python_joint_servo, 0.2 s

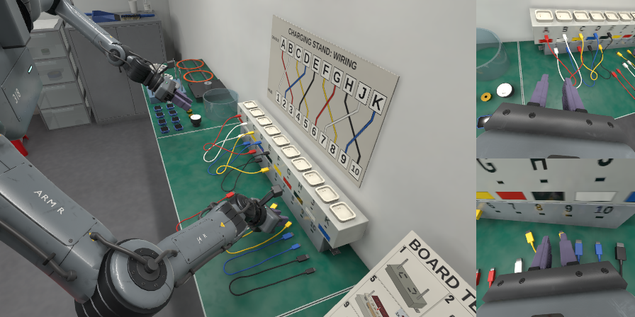R joints 40 38 -79 80 0 -29 -110, 613 -164 41, 73 23 -64, 30 -95 0, 21. L joints 78 86 -121 121 2 -20 -102, 464 352 186, 72 -25 -64, -33 -94 0, 30. Torso joints 524. Base. Camera 294 -663 713, 27 74 -61, 94 -34 1
right.servo_j([0.700, 0.657, -1.386, 1.403, 0.001, -0.503, -1.917])
right.gripper.move(0.021)
left.servo_j([1.363, 1.502, -2.120, 2.110, 0.039, -0.341, -1.781])
left.gripper.move(0.030)
torso.move(0.524)
base.move(0.000, 0.000, 0.000)

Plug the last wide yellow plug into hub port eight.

right.servo_j([0.720, 0.677, -1.411, 1.434, -0.041, -0.424, -1.961])
right.gripper.move(0.030)
left.servo_j([1.363, 1.501, -2.120, 2.110, 0.039, -0.343, -1.780])
